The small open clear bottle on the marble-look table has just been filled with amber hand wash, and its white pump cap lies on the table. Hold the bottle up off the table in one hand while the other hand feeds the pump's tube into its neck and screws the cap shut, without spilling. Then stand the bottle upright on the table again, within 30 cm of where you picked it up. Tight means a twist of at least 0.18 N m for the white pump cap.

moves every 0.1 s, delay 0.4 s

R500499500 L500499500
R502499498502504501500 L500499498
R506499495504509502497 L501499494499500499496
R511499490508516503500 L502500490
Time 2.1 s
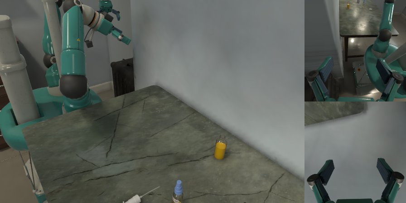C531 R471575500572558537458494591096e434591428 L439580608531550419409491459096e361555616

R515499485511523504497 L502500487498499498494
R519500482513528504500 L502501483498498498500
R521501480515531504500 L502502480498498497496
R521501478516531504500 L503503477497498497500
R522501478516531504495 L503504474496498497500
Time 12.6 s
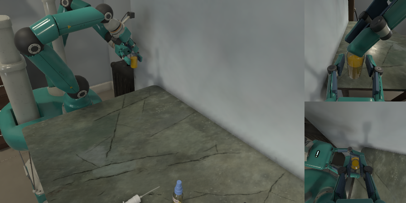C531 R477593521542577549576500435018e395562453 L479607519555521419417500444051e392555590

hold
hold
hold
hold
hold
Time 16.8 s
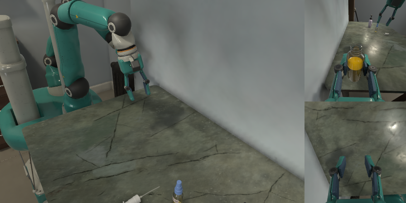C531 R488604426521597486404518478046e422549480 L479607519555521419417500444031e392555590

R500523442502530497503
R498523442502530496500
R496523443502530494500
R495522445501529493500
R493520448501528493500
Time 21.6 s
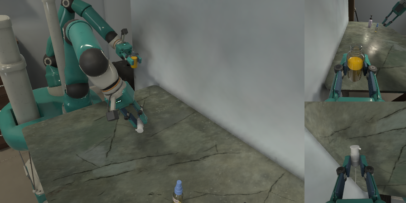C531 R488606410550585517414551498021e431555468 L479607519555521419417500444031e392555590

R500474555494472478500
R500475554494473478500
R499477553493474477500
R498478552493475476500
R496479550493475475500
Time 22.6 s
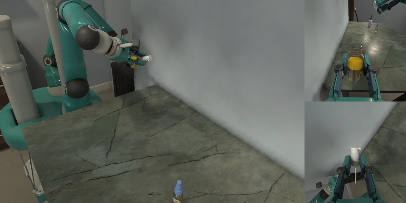C531 R489582465565549558503575434021e418547495 L479607519555521419417500444031e392555590

R488487543497480471500
R487488543498480471500
R486491542499481471500
R485493541500482472500
R487496536501485476500
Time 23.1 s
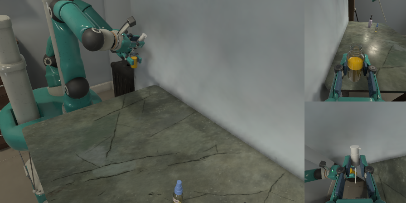C531 R485573490556524579562550440021e409547501 L479607519555521419417500444031e392555590

R490499529502489482500
R496503523501493489500
R500505518500497495500
R501503510
hold
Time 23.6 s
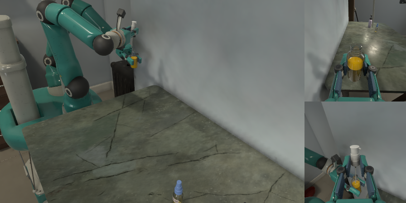C531 R477569513533501594594506467021e399548493 L479607519555521419417500444031e392555590

hold
hold
hold
R501505500
R501512499
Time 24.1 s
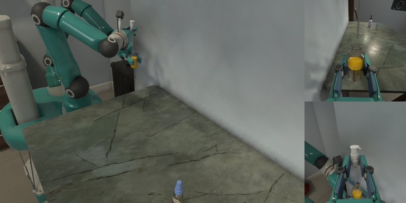C531 R477571519529498596596499471021e397549490 L479607519555521419417500444031e392555590

R500518499
R499521500
R500522500
R500523500
R500521500500499500500
R499517500
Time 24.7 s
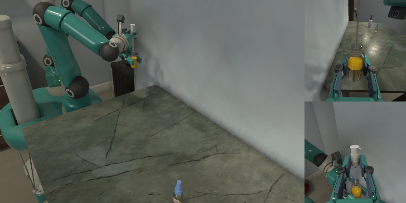C531 R477577519529498596596499471021e400548489 L479607519555521419417500444031e392555590

R500513500
R499510500
R499506500
hold
R500499500
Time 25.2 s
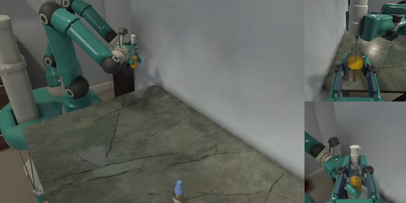C531 R477588519528497596596500472021e406548487 L479607519555521419417500444031e392555590

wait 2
R500500500
R500501499
R500502500
hold
R501500500
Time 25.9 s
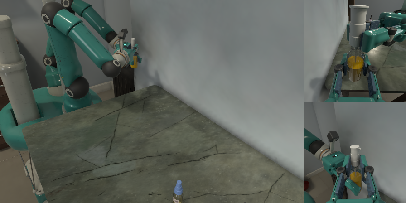C531 R477591519528498596596499472021e408548486 L479607519555521419417500444031e392555590

hold
R500500499
hold
R499499499
R498499499
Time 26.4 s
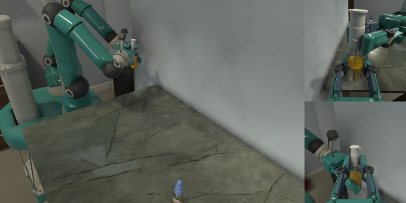C531 R477592519528498596596500472021e409548485 L479607519555521419417500444031e392555590

hold
R499500501
hold
R500500502
R501500501
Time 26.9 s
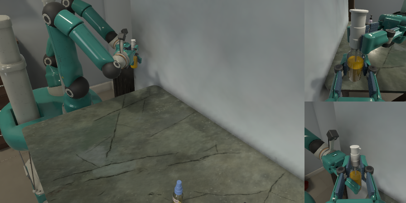C531 R477592519529498596596500471021e409548486 L479607519555521419417500444031e392555590

R502499500
R502499499
R501499498
R500499499
R499499500
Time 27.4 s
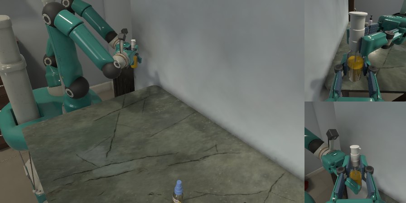C531 R477592519528498596596500472021e409548486 L479607519555521419417500444031e392555590

hold
hold
hold
R500501499
R499503499
